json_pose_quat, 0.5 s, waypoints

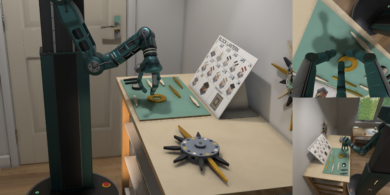R 230 360 86, 0 0 -100, -99 -12 0, 28, tips 0 -23 153, 19 11 152, -20 11 152. Base. Camera 1838 -40 742, -90 21 -39, 22 97 2
{"arm": {"position": [0.230, 0.360, 0.086], "rotation": [0.000, -0.747, 0.665, 0.001], "gripper": 0.028, "thumb": [0.000, -0.023, 0.153], "index": [0.019, 0.011, 0.152], "middle": [-0.020, 0.011, 0.152]}, "base": [0.000, 0.000, 0.000]}

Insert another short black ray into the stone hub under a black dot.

{"arm": {"position": [0.232, 0.360, 0.086], "middle": [-0.020, 0.012, 0.152]}, "base": [-0.019, 0.000, -0.001]}
